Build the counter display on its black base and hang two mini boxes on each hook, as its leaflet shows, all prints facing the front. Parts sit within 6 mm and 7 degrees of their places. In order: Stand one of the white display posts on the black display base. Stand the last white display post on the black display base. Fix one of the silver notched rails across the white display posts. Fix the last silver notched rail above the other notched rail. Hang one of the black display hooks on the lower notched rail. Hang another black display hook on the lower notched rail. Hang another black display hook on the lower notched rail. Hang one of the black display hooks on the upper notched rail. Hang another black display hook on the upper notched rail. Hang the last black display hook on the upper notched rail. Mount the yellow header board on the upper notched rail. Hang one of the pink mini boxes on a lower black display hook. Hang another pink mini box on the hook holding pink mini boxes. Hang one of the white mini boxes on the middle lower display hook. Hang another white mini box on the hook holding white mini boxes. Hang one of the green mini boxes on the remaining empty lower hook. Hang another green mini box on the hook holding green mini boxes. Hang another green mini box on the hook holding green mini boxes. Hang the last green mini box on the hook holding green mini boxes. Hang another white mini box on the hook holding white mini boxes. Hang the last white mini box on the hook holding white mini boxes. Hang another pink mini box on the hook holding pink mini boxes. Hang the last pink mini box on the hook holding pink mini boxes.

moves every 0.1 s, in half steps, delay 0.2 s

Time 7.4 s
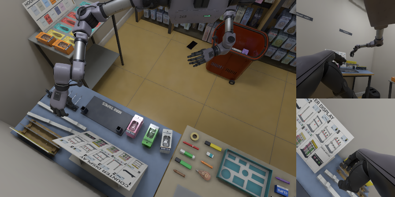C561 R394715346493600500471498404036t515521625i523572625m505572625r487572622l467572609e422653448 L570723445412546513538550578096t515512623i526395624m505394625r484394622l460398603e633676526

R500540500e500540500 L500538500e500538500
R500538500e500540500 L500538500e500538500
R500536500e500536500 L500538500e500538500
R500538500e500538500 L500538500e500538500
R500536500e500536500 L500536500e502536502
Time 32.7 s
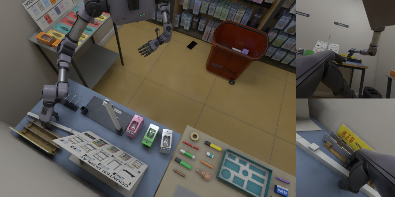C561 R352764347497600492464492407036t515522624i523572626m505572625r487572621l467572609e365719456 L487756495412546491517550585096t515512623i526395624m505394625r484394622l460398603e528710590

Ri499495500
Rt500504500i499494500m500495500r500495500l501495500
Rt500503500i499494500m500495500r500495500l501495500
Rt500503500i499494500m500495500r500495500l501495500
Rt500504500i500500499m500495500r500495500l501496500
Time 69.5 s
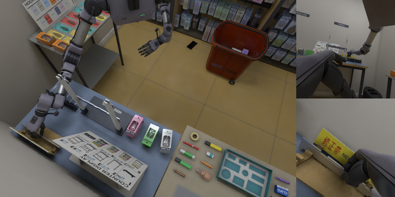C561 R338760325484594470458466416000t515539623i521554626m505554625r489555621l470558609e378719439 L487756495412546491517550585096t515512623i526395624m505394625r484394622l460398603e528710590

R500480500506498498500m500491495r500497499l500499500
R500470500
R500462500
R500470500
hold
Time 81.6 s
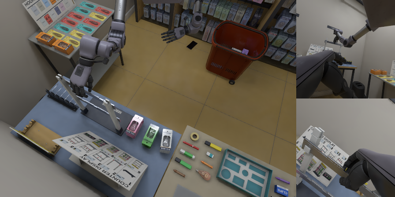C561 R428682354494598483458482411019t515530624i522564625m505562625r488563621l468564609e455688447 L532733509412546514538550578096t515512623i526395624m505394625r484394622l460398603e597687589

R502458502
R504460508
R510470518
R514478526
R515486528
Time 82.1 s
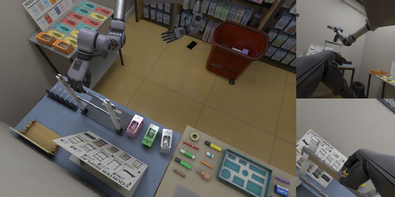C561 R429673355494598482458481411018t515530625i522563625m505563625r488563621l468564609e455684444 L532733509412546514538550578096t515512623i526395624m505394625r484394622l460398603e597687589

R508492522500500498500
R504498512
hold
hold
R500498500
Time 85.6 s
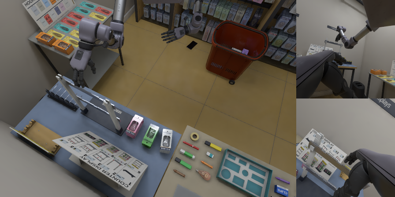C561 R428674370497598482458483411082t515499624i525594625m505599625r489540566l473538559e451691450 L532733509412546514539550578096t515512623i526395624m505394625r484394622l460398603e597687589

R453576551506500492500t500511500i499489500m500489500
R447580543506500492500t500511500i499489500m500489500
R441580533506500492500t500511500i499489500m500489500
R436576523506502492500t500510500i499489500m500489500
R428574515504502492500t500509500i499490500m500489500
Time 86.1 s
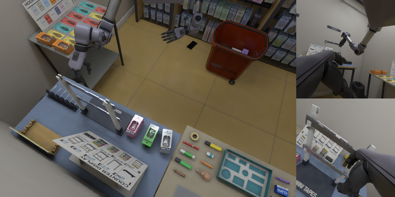C561 R416694385504599487457490410048t515516624i523577625m505581625r489540566l473538559e429702472 L532733509412546514539550578096t515512623i526395624m505394625r484394622l460398603e597687589

R422568511502500492500t500508500i500495500m500489500
R416566510502500490500t500502500i500497500m500495500
R414560508500500490500t500503500m500496500
R410560510496502490500t500507498i500495499m500497499r500500499l500500499
R410556514496502490500t499500500i500499500m500499500l500500501
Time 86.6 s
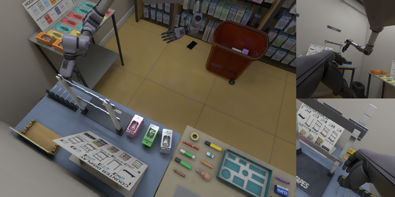C561 R396713389512599491456497410025t515527624i522566625m505567625r489540566l473538559e408697491 L532733509412546514538550578096t515512623i526395624m505394625r484394622l460398603e597687589

R416550518494502490500t500502500i500498500m500498500l500500501
R426542517494502490500t501511497i500495498m500494498r500500498l500500498
R442534515494502494500t500499500i500501500m500500501r500500501l500500499
R462522511496502496500m500502501r500500501
R482510506l500500501
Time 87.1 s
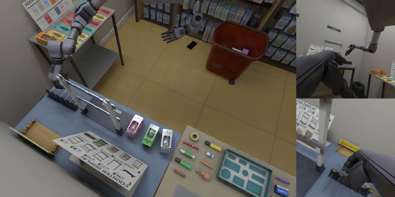C561 R374727393521597487454498411011t516536623i522561624m505561624r489540565l473538559e397687500 L532733509412546514538550578096t515512623i526395624m505394625r484394622l460398603e597687589

R494504502t500497501
hold
hold
hold
hold
hold
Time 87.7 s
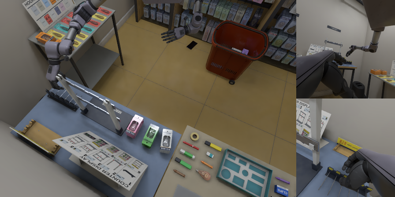C561 R371729394522596485454497411021t515529624i522565625m505565626r489540566l473538559e396686501 L532733509412546514538550578096t515512623i526395624m505394625r484394622l460398603e597687589

R502502500
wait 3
B500495500
B499483500
B498468500
R490496500 B497456500
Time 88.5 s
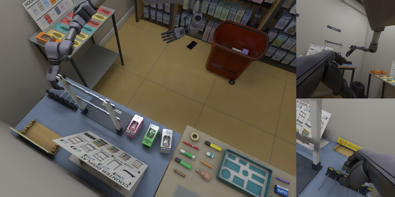C561 R370729394522596485454497411021t515529624i522565625m505565626r489540566l473538559e395686501 L532733509412546514539550578096t515512623i526395624m505394625r484394622l460398603e596687589

B497451500
B497453500
B498464500
B499480500
hold
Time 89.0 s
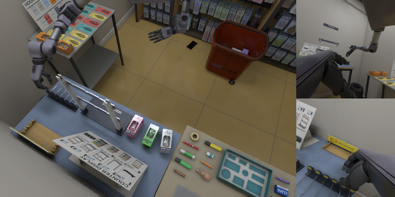C561 R345729394522596485454497411021t515529624i522565625m505565626r489540566l473538559e373686502 L507733510412546514538550578096t515512623i526395624m505394625r484394622l460398603e574687590

hold
hold
hold
hold
hold
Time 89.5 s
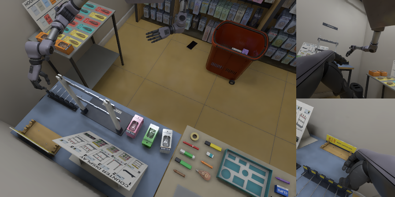C561 R344729394522596485454497411021t515529624i522565625m505565626r489540566l473538559e368686502 L505733510412546514539550578096t515512623i526395624m505394625r484394622l460398603e569687590

hold
hold
hold
hold
hold
hold
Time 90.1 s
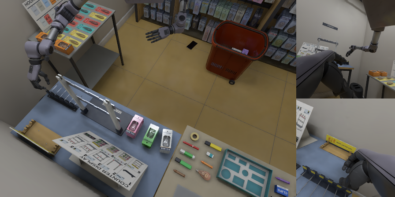C561 R343729394522596485454497411021t515529624i522565625m505565626r489540566l473538559e368686502 L504733510412546514538550578096t515512623i526395624m505394625r484394622l460398603e569687590

R486512504498500498500
R468528511496502494500
R454544517492504490500
R450554521486504488500
R460554519486504490500
R472550515488506492500
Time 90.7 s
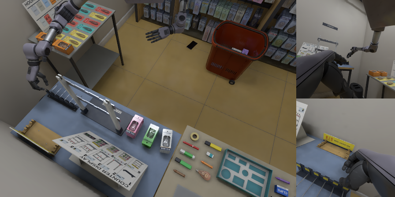C561 R336736397527594481452496412021t515529624i522565625m505565626r489540566l473538559e368685503 L504733510412546514538550578096t515512623i526395624m505394625r484394622l460398603e569687590

R486542508492504494500
R496536504496502496500
R498542500
R500550500
R502542500
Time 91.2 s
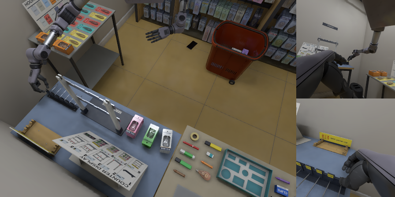C561 R331748399532590472449492414021t515529624i522565625m505565626r489540566l473538559e369688502 L504733510412546514538550578096t515512623i526395624m505394625r484394622l460398603e569687590

R500532500500500502500
R498516500
hold
R500500500
Rt500502500i500499500m500498500
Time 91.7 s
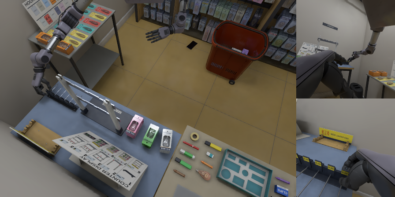C561 R331757399532591472449491414021t515529624i522565625m505565626r489540566l473538559e374692497 L504733510412546514538550578096t515512623i526395624m505394625r484394622l460398603e569687590

Rt500505500i500496500m500494500
Rt500505500
Rt500505500i500496500m500494500
Rt500504500i500495500m500494500
Rt500499500m500499499
hold
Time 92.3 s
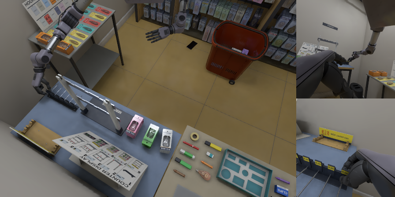C561 R331757399532591472449491414011t515533625i522560625m505559626r489540566l473538559e374692497 L504733510412546514538550578096t515512623i526395624m505394625r484394622l460398603e569687590

Rt501509498i500498499m500495498r500500499
Rt502518495i500495498m500491497r500500497l500500498
Rt502522492i499491496m500488495
Ri499490496r500500497l500500497
Ri499489496m500488494r500500497
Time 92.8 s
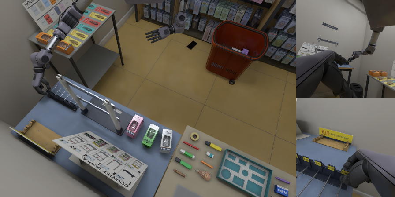C561 R331757399532591472449491414008t515535624i521558625m505558626r489540564l473538558e374692497 L504733510412546514538550578096t515512623i526395624m505394625r484394622l460398603e569687590

Rt502519493i499490496l500500498
Rr500500497l500500498
hold
R500498500r500501497l500501498
R500486500
R500470500r500501498l500501498
R498460500
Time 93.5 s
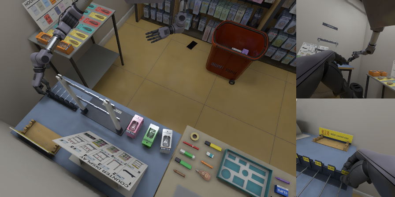C561 R331757399532591472449491414008t515535624i521558625m505557626r489540559l473538554e374692497 L504733510412546514538550578096t515512623i526395624m505394625r484394622l460398603e569687590

R500454500502500500500
R504452498506498500500t502520493r500501499l500501499
R510452498508498502500
R524454494510498504500
R542458489510498502500
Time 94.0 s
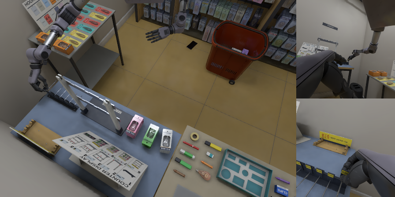C561 R331746399531591474450493414008t515535624i521558625m505557625r488542557l473539552e369688502 L504733510412546514539550578096t515512623i526395624m505394625r484394622l460398603e569687590

R568466483510498502500
R588472478508498502500
R602480478506498500500
R606486482506496498500
R608488484
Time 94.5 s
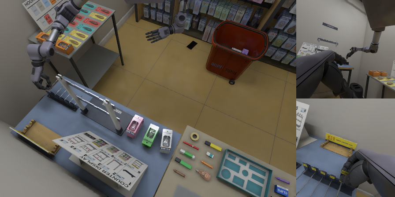C561 R346736396529594483451499413008t515535624i521558625m505557625r488542556l472540551e369688504 L504733510412546514538550578096t515512623i526395624m505394625r484394622l460398603e569687590

R610488486
R608490490
R606490490
R610488490498500496500
R608488490496498496500
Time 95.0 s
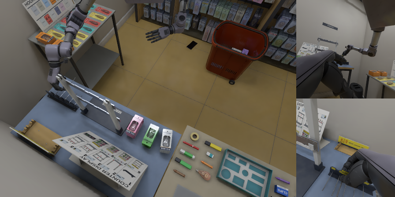C561 R375732392530594485452501412008t515535624i521558625m505557625r488542556l472540551e380700502 L504733510412546514539550578096t515512623i526395624m505394625r484394622l460398603e569687590

R608486488496498496500
R606482482496500496500
R601478472496500496500
R599478462496498496500i499491497m500488494r500501500l500501499
R597476454494498496500
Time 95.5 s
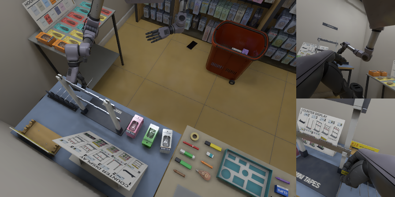C561 R404728389533593482452500412008t515535624i521558625m505557625r488542556l472540551e405715495 L504733510412546514539550578096t515512623i526395624m505394625r484394622l460398603e569687590

R593474450
R591472446496500498500
R589470442494500498500
R585470438
R581472436496500500500
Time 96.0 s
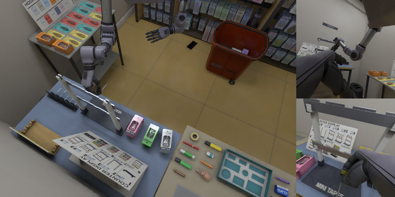C561 R430721376535591478453497412008t515535624i521558625m505557625r488543556l472541551e436716480 L504733510412546514538550578096t515512623i526395624m505394625r484394622l460398603e569687590

R569474437494502502500
R555478439494502504500
R529486445496504504500
R507492450498504504500
R491498454498502504500
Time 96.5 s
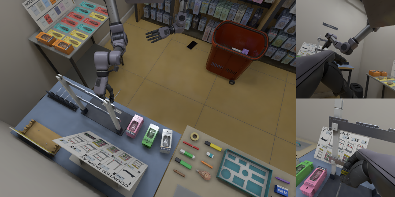C561 R451714359534590474452493412008t515535624i521558625m505557625r488543556l472541551e455706467 L505733510412546514538550578096t515512623i526395624m505394625r484394622l460398603e569687590

R479502458
R477504464
R481504470
R490502480
R494502490
